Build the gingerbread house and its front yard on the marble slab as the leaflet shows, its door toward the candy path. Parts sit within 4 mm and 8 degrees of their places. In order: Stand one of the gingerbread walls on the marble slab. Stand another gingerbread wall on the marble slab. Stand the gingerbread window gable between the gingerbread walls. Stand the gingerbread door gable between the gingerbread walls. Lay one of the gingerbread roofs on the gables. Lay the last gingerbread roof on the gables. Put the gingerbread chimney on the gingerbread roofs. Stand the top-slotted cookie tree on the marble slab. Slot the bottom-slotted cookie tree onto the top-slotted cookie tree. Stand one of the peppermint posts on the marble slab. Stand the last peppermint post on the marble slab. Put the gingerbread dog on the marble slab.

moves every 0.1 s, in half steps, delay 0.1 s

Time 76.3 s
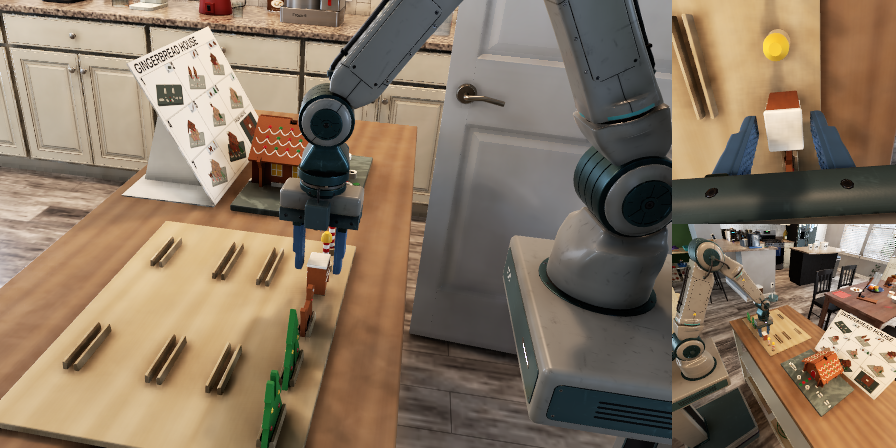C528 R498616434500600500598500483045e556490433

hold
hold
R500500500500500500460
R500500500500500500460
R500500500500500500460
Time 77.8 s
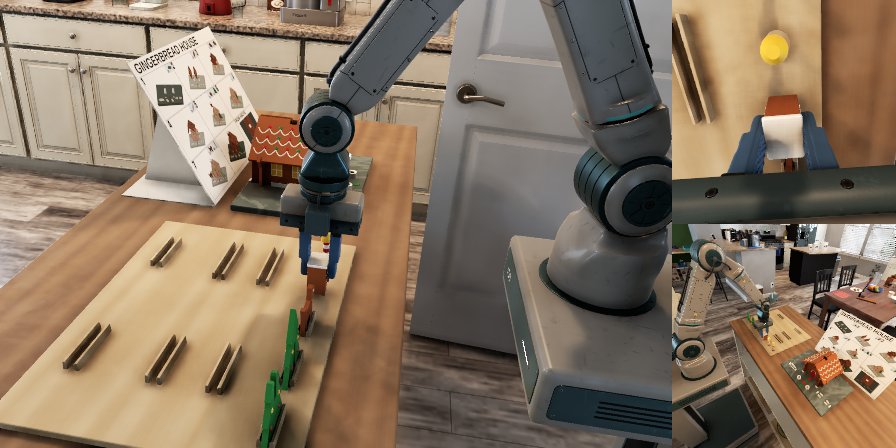C528 R498616435500600500598500483029e557490433

R497422518
R492418544500500503500
R490424570
R488442596501500506500
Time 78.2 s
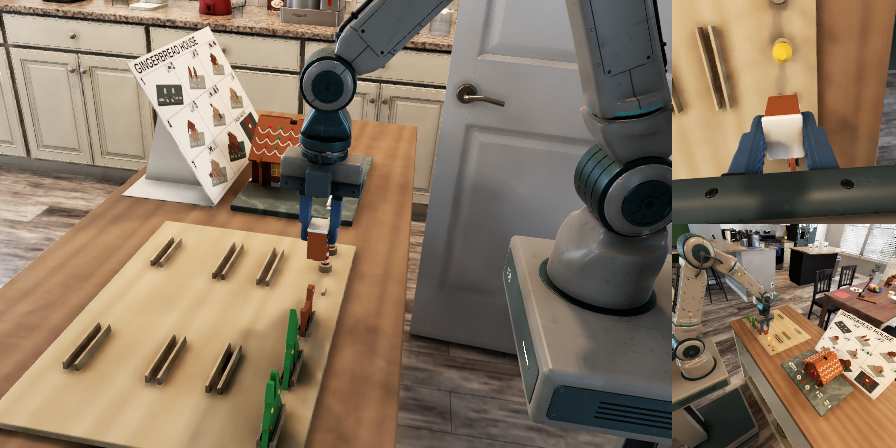C528 R497600440499600501598501483029e567485435

R485460606501500506500
R484474611502500507500
R483476612502500507500
R484478615501500508500
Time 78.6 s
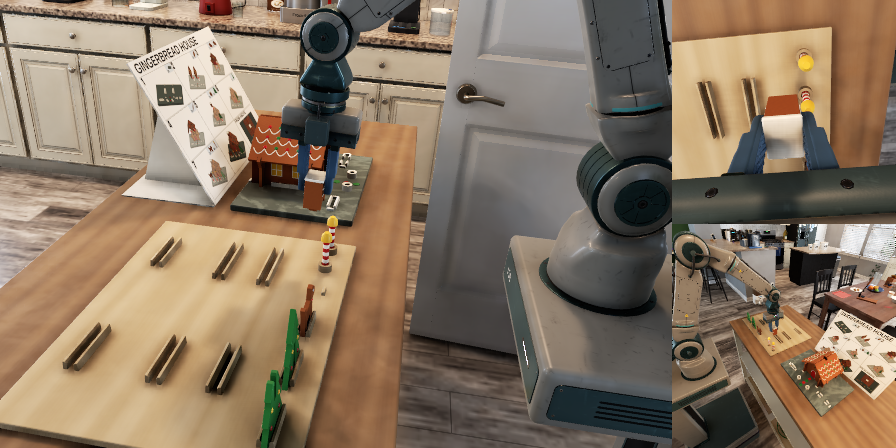C528 R494592462495600501598505483029e568485440

R484478615501500508500
R485478614503502510500e492510541
R484478611503502510500
R485476614501500508500
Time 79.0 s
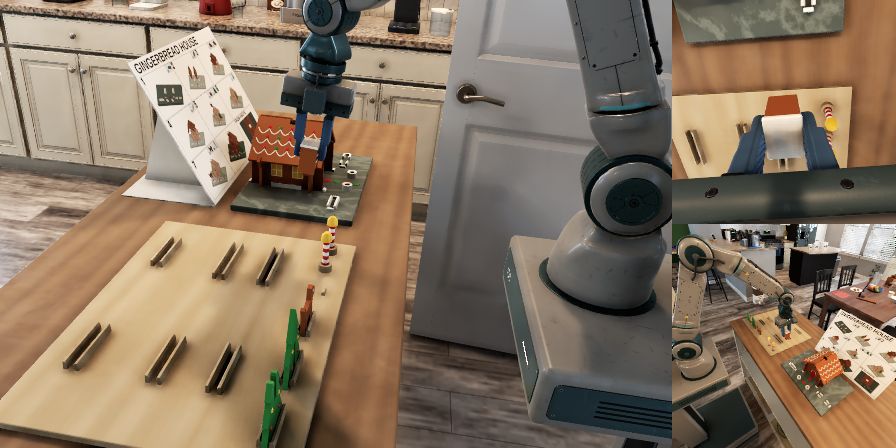C528 R492588482490599502598510482029e567487446

R484476615501500508500
R484478615502500507500
R483478612502500507500
R483476612502500507500
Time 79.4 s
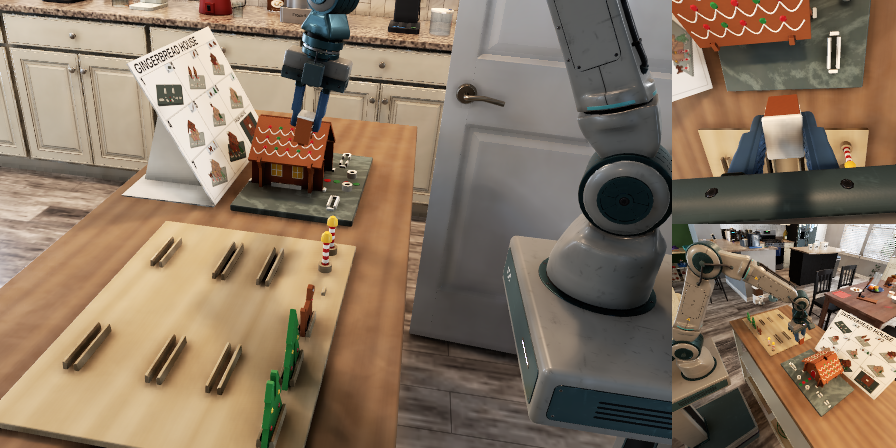C528 R489584505484599503597516482029e563490456

R483476612503502510500
R484480611501502508500
R486486605502500507500
R489502582502500504500
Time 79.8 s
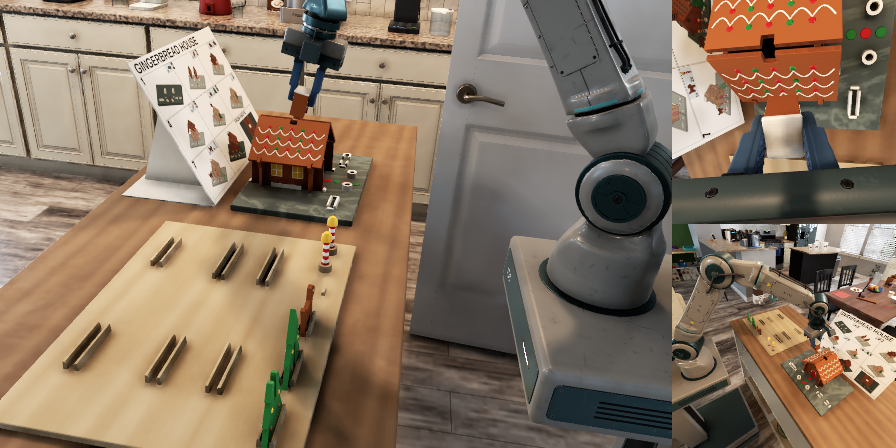C528 R486579528479598504596521482029e559496467

R492516551502500504500
R496514522
hold
hold
